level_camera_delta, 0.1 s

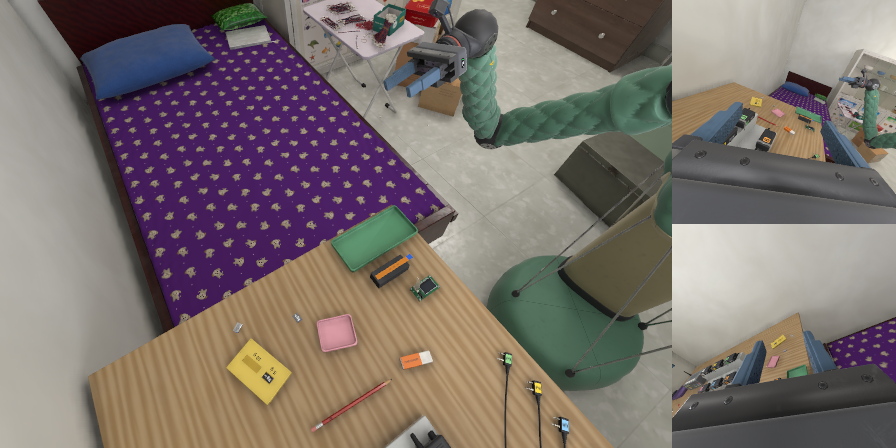R 123 398 565, -77 14 -62, -56 31 77, 53. L 330 416 -208, -71 7 70, 69 -8 72, 110. Camera 706, -1 85 53, 100 1 0

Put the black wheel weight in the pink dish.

R476516454509495497477 L499500500500500500500
